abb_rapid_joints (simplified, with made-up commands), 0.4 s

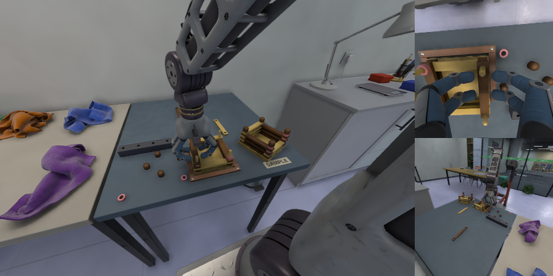R joints -16 -5 132 0 53 -67, 638 90 52, 0 0 -100, 13 99 0, 27, tips 18 -22 130, 18 21 130, -18 21 130, -18 -21 130. Torso joints 192. Base. Head -20 39. Camera 330 161 375, 73 -27 -63, -34 -94 0
MoveAbsJ [-15.8,-4.6,131.7,0.0,52.7,-66.8], v10, fine, tool0;
g_MoveTo 26.6;
Set_thumb [18.5,-21.7,129.8];
Set_index [18.4,20.9,130.5];
Set_middle [-18.4,20.6,130.5];
Set_ring [-18.4,-21.2,130.2];
Set_torso [192.1];
Set_base [0.0,0.0,0.0];
Set_head [-20.1,38.9];

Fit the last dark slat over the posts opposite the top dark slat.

MoveAbsJ [-15.8,-4.9,131.3,0.0,53.4,-66.8], v10, fine, tool0;
g_MoveTo 38.3;
Set_thumb [18.5,-28.2,130.0];
Set_index [18.4,29.0,130.5];
Set_middle [-18.4,28.7,130.5];
Set_ring [-18.4,-28.0,130.2];
